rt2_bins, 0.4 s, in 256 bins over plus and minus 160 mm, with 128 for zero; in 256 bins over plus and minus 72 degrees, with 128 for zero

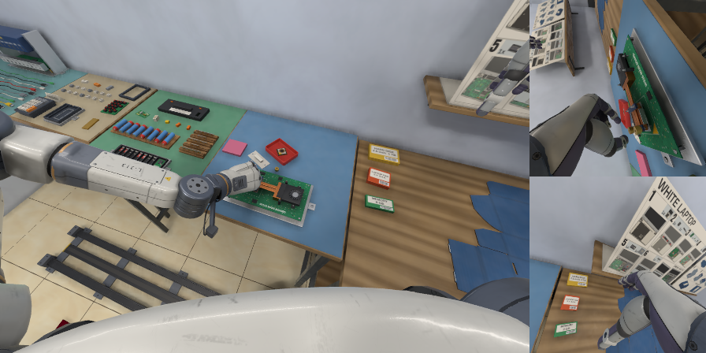R 409 -448 368, 0 0 -100, 62 -79 0, 96, tips 15 -12 123, 21 106 124, 4 106 125, -13 107 122, -28 104 102. L 482 17 84, 79 -2 -61, 1 100 -2, 13, tips 15 -27 124, 15 -67 125, 6 -43 74, -10 -40 66, -22 -39 59. Base. Head -5 54. Camera 122 -5 564, 59 -5 -81, -9 -100 0

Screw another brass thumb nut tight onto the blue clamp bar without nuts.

0 128 128 128 128 128 128 0 128 128 128 128 128 128 128 128 128 128 128 128 128 128 128 150 97 125 126 161 198 220 128 128 128 128 128 128 128 128 128 128 128 128 128 128 128 128 128 128 128 128
